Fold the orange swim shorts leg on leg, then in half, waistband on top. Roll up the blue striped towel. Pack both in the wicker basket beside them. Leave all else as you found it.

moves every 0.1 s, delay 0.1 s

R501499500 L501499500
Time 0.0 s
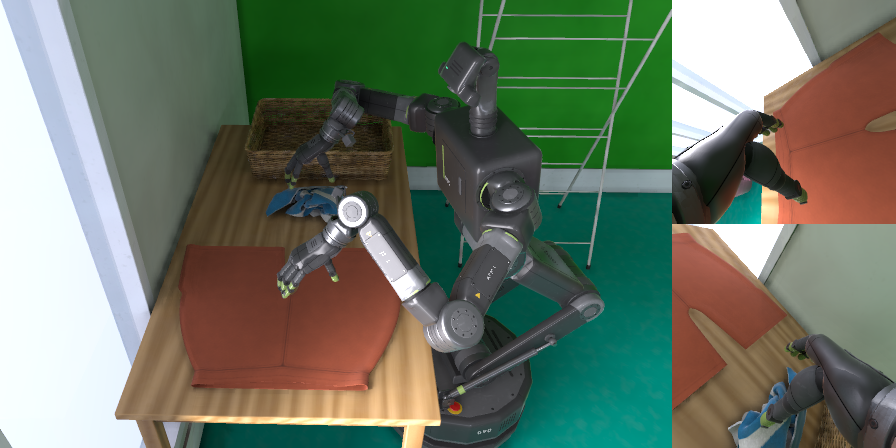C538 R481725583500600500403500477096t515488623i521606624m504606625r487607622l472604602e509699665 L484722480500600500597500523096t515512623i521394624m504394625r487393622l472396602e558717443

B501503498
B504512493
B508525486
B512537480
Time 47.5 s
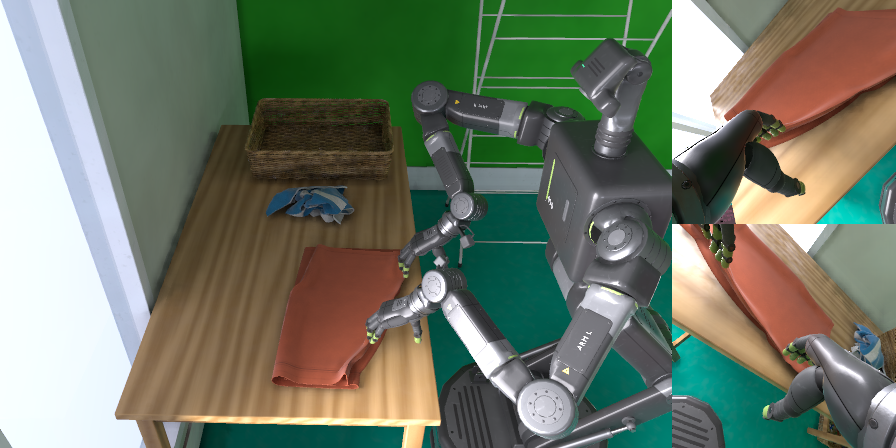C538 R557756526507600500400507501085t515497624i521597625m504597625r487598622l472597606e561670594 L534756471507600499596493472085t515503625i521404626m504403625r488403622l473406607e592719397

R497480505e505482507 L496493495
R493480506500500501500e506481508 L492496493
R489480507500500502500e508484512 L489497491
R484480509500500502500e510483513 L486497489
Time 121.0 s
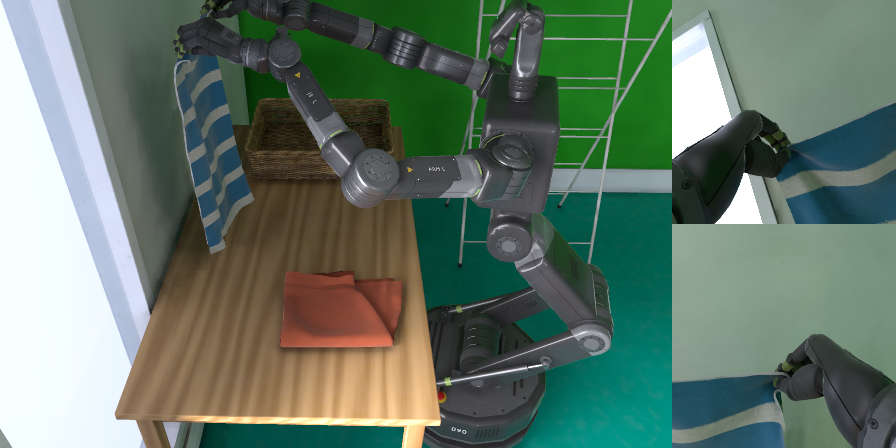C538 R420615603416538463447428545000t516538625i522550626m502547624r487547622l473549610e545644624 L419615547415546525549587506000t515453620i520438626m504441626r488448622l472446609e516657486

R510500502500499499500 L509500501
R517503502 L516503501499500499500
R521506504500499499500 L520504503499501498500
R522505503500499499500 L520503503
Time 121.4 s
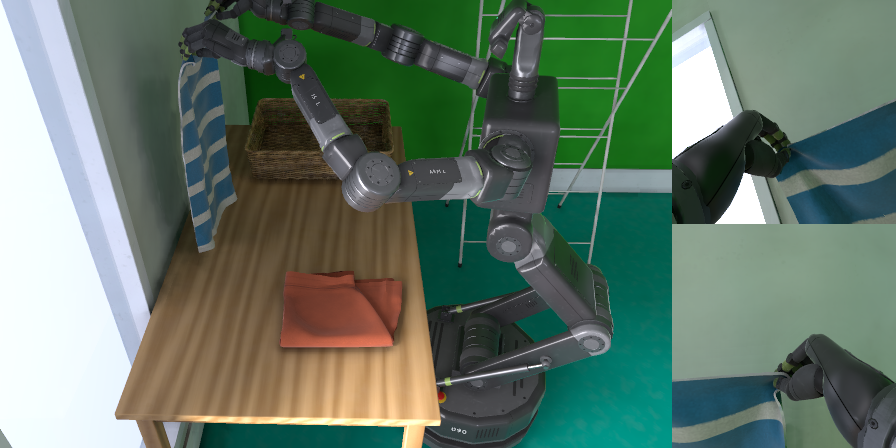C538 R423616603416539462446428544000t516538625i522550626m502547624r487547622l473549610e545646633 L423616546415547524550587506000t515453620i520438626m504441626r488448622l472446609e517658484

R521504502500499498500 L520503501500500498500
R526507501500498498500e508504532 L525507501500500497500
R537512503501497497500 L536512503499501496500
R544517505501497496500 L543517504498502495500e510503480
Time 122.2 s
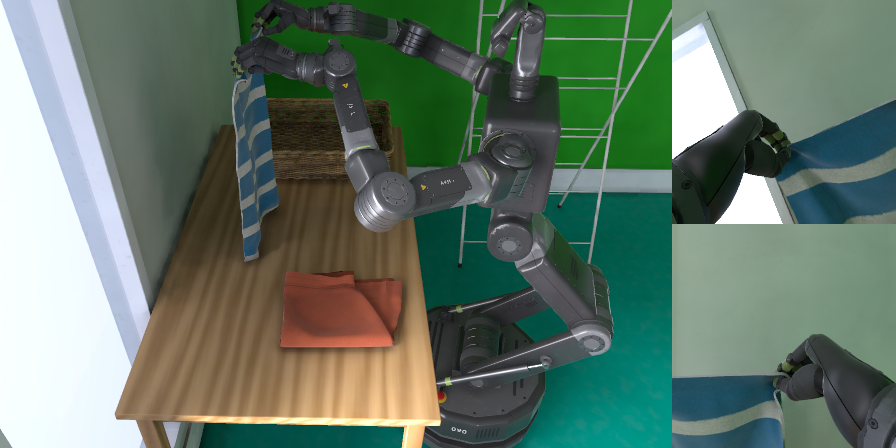C538 R451628606422546457438433540000t516538625i522550626m502547624r487547622l473549610e555653665 L450628548421556526559581503000t515453620i520438626m504441626r488448622l472446609e523661472

R536528504501496494500 L536528504498502493500
R535530504501496493500 L535530504498501492500
R535533504501495493500e521510525 L535532503498501492500
R533535504501494493500 L533534503498502492500e507505490
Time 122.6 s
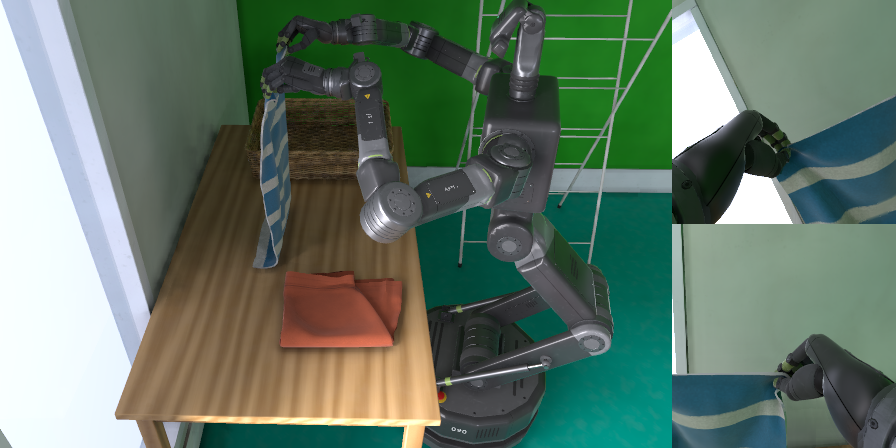C538 R466641607429554454430438536000t516538625i522550626m502546624r487547622l473549610e562659677 L465641549428564526567575500000t515453620i520438626m504441626r488448622l472446609e526664467

R531537503501494493500 L531537503498502491500e507504490
R530541502501494492500e518520518 L530539503498501491500
R529543503501495492500 L528541502498501491500
R527543503501495492500 L526543502498502491500
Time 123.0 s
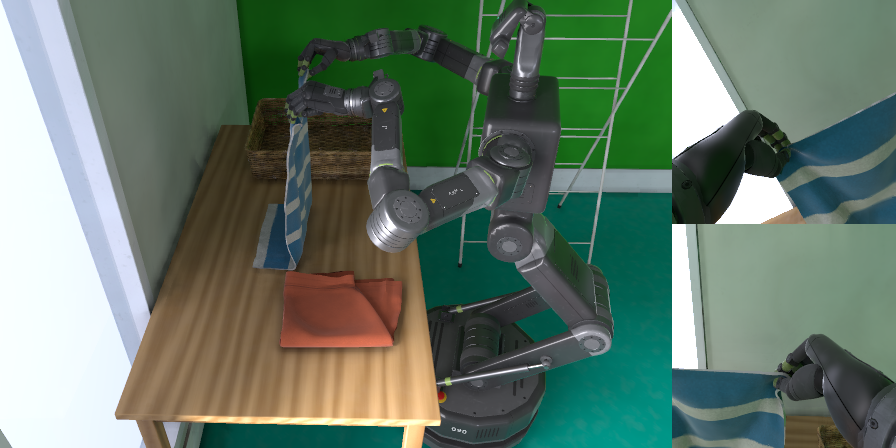C538 R479658607439561449422445529000t516538625i522550626m503546624r487547622l473549610e571665685 L478657550436573525575567497000t515453621i520438626m504442626r488448622l472446609e528666463

R525546502501494492500 L525547503498502490500
R518536502501495493500 L519536502499501492500
R510519501 L510518501
hold
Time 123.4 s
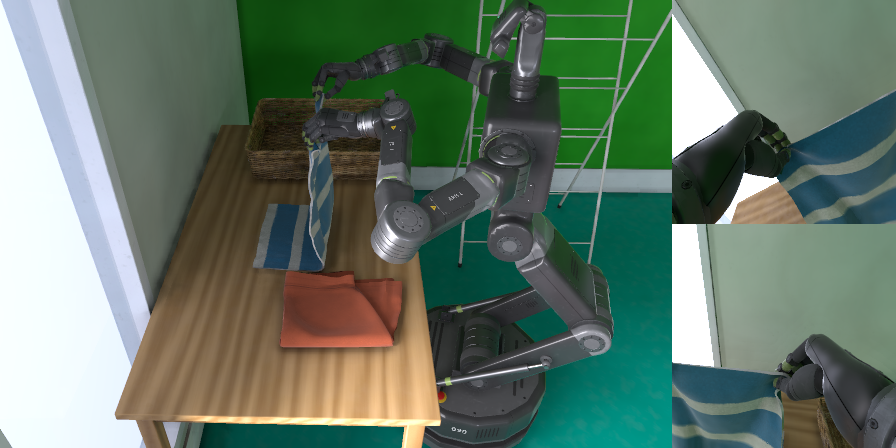C538 R487673608448567447415452524000t516538625i522550626m503546624r487547622l473549610e578673691 L486673551445580525581558494000t515453621i520438626m504442626r488448622l472446609e530671461

R501499500
hold
hold
hold
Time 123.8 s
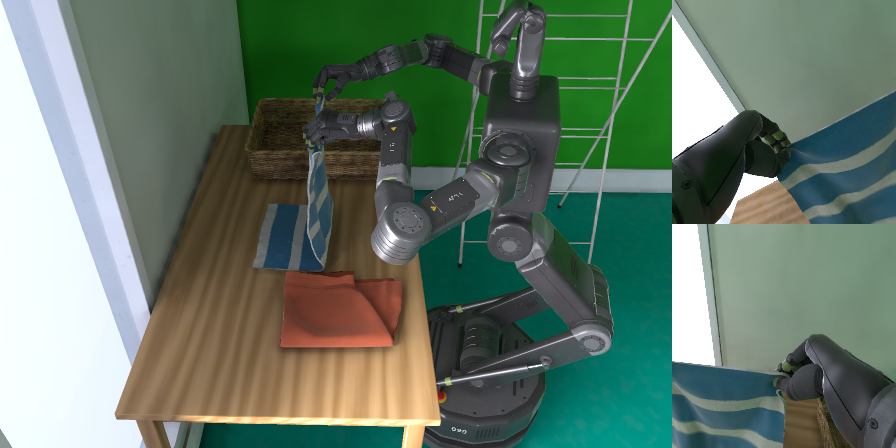C538 R488675608449567447415453523000t516538625i522550626m503546624r487547622l473549610e578673691 L486674551446580525582557494000t515453621i520438626m504442626r488448622l472446609e530671461

R501498500
hold
hold
hold
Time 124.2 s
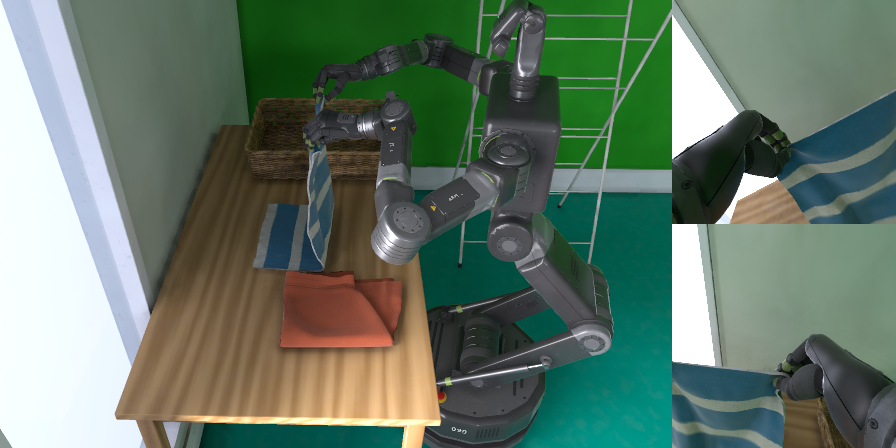C538 R488675608449567447415453523000t516538625i522550626m503546624r487547622l473549610e578673691 L486674551446580525582557494000t515453621i520438626m504442626r488448622l472446609e530671461

hold
hold
hold
hold
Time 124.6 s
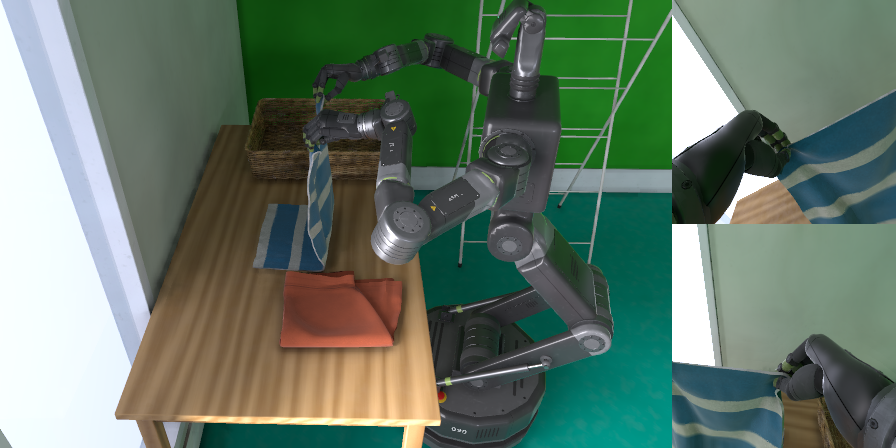C538 R488675608449567447415453523000t516538625i522550626m503546624r487547622l473549610e578673691 L486674551446580525582557494000t515453621i520438626m504442626r488448622l472446609e530671461

hold
hold
R499494500500500501500 L498495500
R496490500 L496490500500500501500
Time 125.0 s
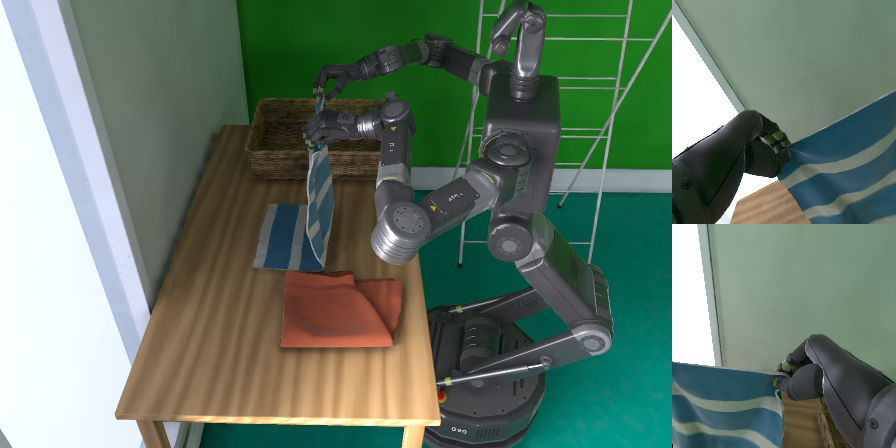C538 R488674608449567447415453523000t516538625i522550626m503546624r487547622l473549610e578673691 L486674551446580525582557494000t515453621i520438626m504442626r488448622l472446609e530671461

R493487500500501502500e495492497 L494487500500500502500
R492486500500501502500 L493486500500500502500
R492485500499501502500 L492485500501500502500
R491482500499502503500 L491483500501499503500
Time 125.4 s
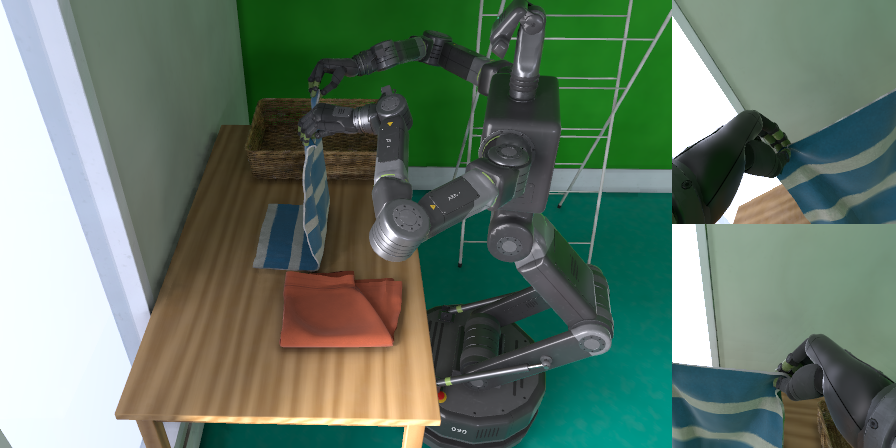C538 R485670608447566447416452524000t516538625i522550626m503546624r487547622l473549610e576671690 L484670551445579525581558494000t515453621i520438626m504442626r488448622l472446609e529670462

R491482500500502503500 L490482500500499504500
R490481500500502503500 L489481500500499504500
R489480500500502503500 L488480500501500504500e499494502
R487479499499502504500 L488479500501500504500e499493502
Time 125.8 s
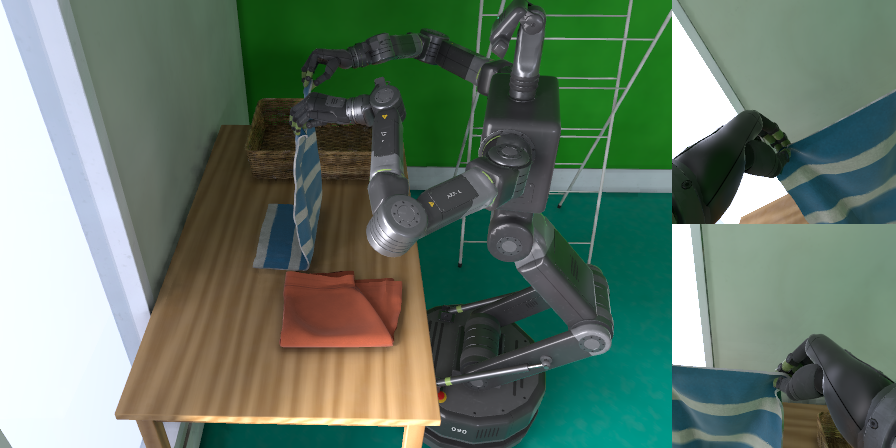C538 R480663608443564448418449526000t516538625i522550626m503546624r487547622l473549610e573668688 L479663551441577525578562495000t515453621i520438626m504442626r488448622l472446609e528669463

R486478500499502504500 L487478499501499504500e498493503
R486478500499502504500 L486478500501499504500
R485477500500503504500 L485477500501499504500
R485477500500503504500 L484477500501499505500
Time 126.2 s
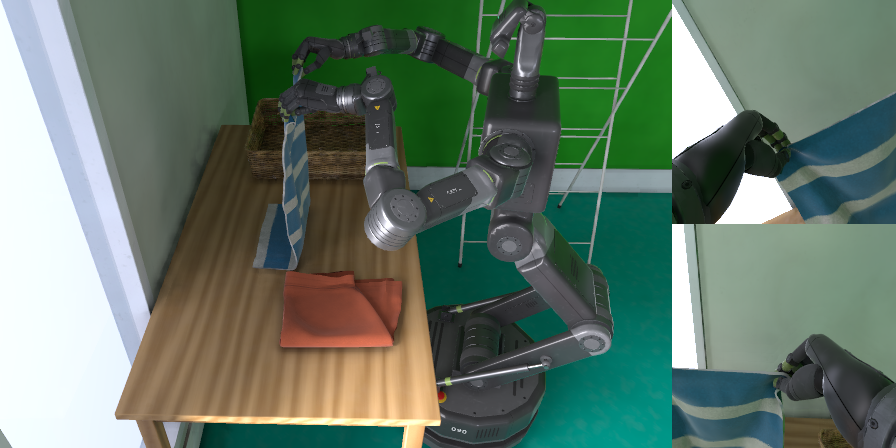C538 R473654608438560449422444529000t516538625i522550626m503546624r487547622l473549610e569665684 L471653551436573526575566497000t515453621i520438626m504442626r488448622l472446609e527666464

R484476500499503504500e490488489 L483476500501499505500
R483475500499503504500e490487488 L483476500501499505500
R483475499500503504500 L483475500501499505500
R483474500500503505500 L483475500501499506500
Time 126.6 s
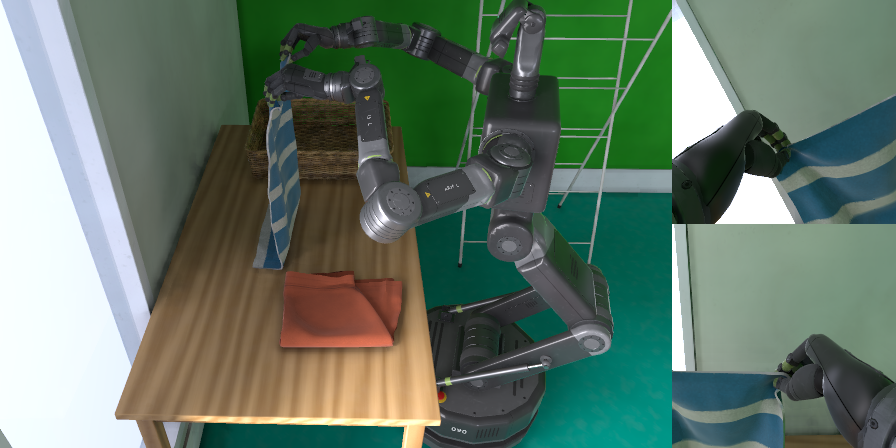C538 R466645608434557451426441532000t516538625i522550626m503546624r487547622l473549610e565661679 L465645551432569526571570499000t515453621i520438626m504442626r488448622l472446609e525664467

R482474500499503505500 L483474500501499506500
R482472500499503505500 L482472500501499506500
R482471500499504505500 L482470500501499506500
R482471500499504505500 L482471500501499506500
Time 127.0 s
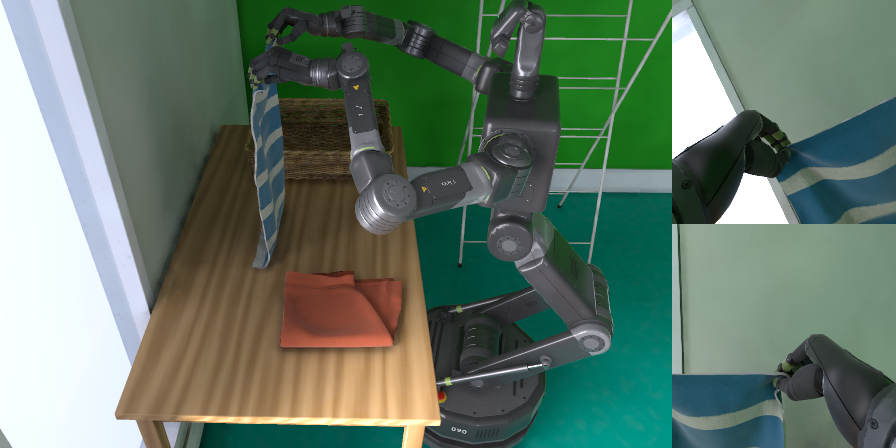C538 R456633608428552454432436536000t516538625i522550626m502546624r487547622l473549610e560657673 L455633551426562525565576501000t515453620i520438626m504441626r488448622l472446609e523662471

R482473500499503505500 L482474500501499506500e495492510
R482476500499503505500e491488481 L482476501502499506500e497492508
R481482501500503505500 L481481501501499505500e496495509
R481484500500503505500 L481485501501499505500
